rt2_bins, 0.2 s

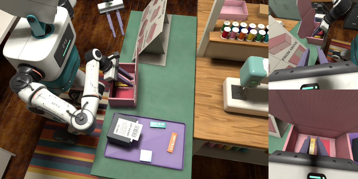R 457 -29 43, 61 9 -79, 14 -99 0, 29. L 357 178 162, 38 -67 -64, -87 -49 0, 34. Base. Camera 608 -613 1016, -11 48 -87, 98 18 -2

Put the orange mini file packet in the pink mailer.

0 122 127 160 128 128 128 197 128 128 128 128 128 128 188 128 128 128
